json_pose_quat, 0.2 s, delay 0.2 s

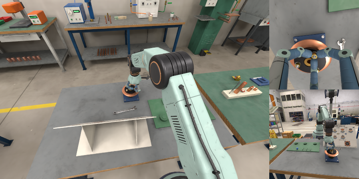R 609 90 948, 1 0 -100, -78 63 0, 14, tips 0 -14 133, 13 8 132, -13 7 133. Base. Camera 49 195 1551, 67 -13 -73, -18 -98 0
{"arm": {"position": [0.609, 0.090, 0.948], "rotation": [0.003, -0.431, 0.902, 0.000], "gripper": 0.014, "thumb": [0.000, -0.014, 0.133], "index": [0.013, 0.008, 0.132], "middle": [-0.013, 0.007, 0.133]}, "base": [0.000, 0.000, 0.000]}

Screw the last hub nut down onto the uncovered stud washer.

{"arm": {"rotation": [0.003, -0.431, 0.902, -0.001], "gripper": 0.000, "thumb": [0.000, -0.008, 0.128], "index": [0.004, 0.002, 0.127], "middle": [-0.004, 0.002, 0.126]}}
